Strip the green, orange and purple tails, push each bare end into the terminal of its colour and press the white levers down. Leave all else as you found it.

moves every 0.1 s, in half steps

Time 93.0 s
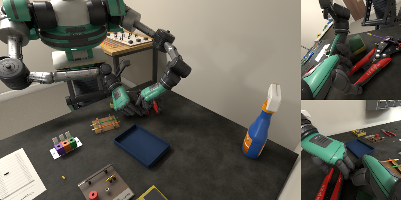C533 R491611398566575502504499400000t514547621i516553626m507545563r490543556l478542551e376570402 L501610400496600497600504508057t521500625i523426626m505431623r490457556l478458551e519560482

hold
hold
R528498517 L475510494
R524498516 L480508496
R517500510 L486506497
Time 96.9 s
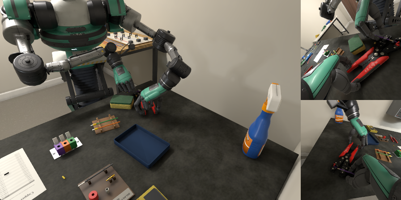C533 R481609440534593514530503405002t515534624i516561626m507543574r490541566l479539559e390567406 L501610400497600498600503506056t521490625i523417625m506420624r490457556l478458551e519560481

Rt500503500i500501499
Rt500503501
Rt500503500
Rt500504500i500501500
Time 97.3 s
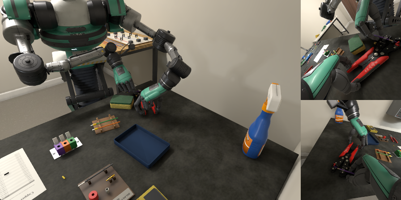C533 R482609440534593514530503405000t515538625i515562625m507543574r490541566l479539559e390567406 L501610400497600498600503506056t521490625i523417625m506420624r490457556l478458551e519560481

Rt500504500
Rt500504498i500496499r500500499
Rt501508497i501491498m500500497r500500497l500500497
hold
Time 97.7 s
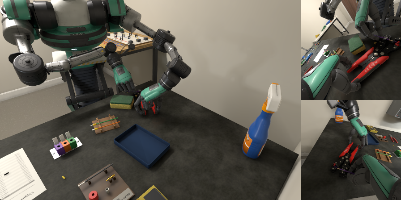C533 R482609440534593514530503405000t516544623i516561625m507543573r490541565l479539559e390567406 L501610400497600498600503506056t521490625i523417625m506420624r490457556l478458551e519560481

Rm500500497r500500497
Rm500500497r500500497l501501498
Rm500500497l501501498
Rm500500497r500500497l501501498
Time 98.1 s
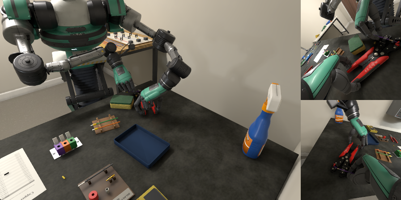C533 R482609440534593514530503405000t516545623i516560625m507543568r490541561l479540555e390567406 L501610401497600498600503506056t521490625i523417625m506420624r490457556l478458551e519560481

Rm500500497l500500498
Rm500500497r500501497l500500498
Rm500500497l500500498
Rm500500497r500501498l500501498
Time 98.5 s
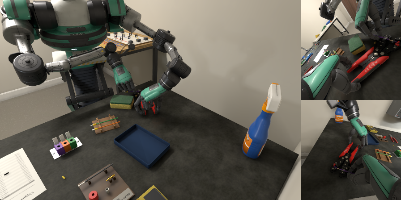C533 R482609440534593514530503405000t516545623i516560625m507544565r490541558l479540552e390567406 L501610401497600498600503506056t521490625i523417625m506420624r490457556l478458551e519560481

Ri501493498m500501498r499501498
hold
Rr500501499l500501499
Rr500501499 Lt502467493i499516498m499515496
R500500500 L502498500500498500500t500488499i500506500m500505499
R502500498e502492498 L504498502500494500500t500501500i500499500m500499500
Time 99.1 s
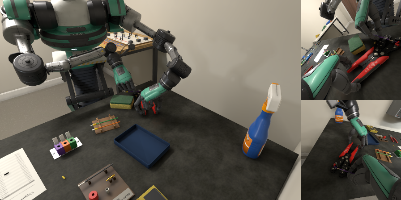C533 R482609440534593514530503405000t516545623i516560625m507545563r490543556l478542551e390567406 L501610401497600498600503506058t521491625i523417626m505420624r490457556l478458551e519560481

R502498496 L506498501500492500500t500501500i500499500
R502498496 L506498501500492500500t498498500i500499500m500499500
L504500502502494500500t491492501m501503501r500503510l501503508
L504500502502496500500t491475501i500512501m501513500r500503508l501503507
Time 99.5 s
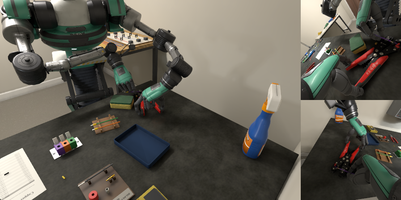C533 R482609440534593514530503405000t516544623i516559625m507545563r490543556l478542551e390566406 L502610401497600498599503512083t522505624i523407625m505407625r490459562l479460555e519560483

L506500503500496500500t494461498i499520500m501521498r500501503l500501503
L506498503500494500500t497467499i499517500m501518498r500500498l500500498
Rt499505498 L506498503500494500500t499490501i500505500m500505500l500500498
L506498501500494500500t501502500i500499500m500499500
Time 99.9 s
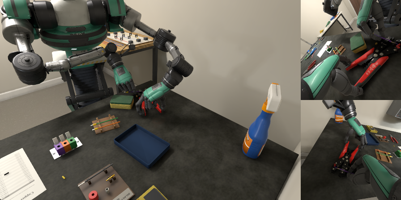C533 R482609439534593514530503405000t516544623i516559625m507545563r490543556l478542551e390566406 L503610401497600498599504517083t522504624i523406625m505407625r490460562l479461555e520560485

L506498501500494500500t500502500i500498500m500499500
L504498502500494500500r500500501
L504500502500494500500t501499500m500501500
L504500502t501501500i500497500m499498500
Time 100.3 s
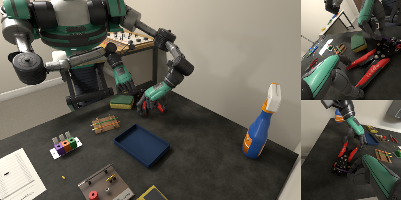C533 R482609439534593514530503405000t515544623i516559625m507545563r490543556l478542551e390566406 L505610401497600497598504521090t522509623i523404625m505404625r490460562l479461555e520560486

L502500502500496498500t497502500i500493500m500493500r500500502l500500502
Lt494501500m500493500
Lt494499501i500498500m501496500r500500502
Lt496497501m501500500r500500502l500500502
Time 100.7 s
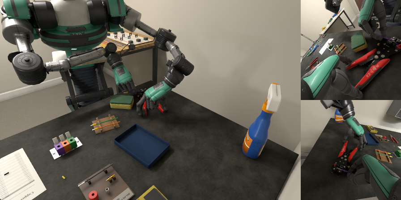C533 R482609439534593514530503405000t515544623i516559625m507545563r490543556l478542551e390566406 L505610402498600497597503522096t516510624i523398625m506397625r490460564l478461557e521560487

R496498498
R492498499
R490498497 L500498500m500501500l501500501
R490496497
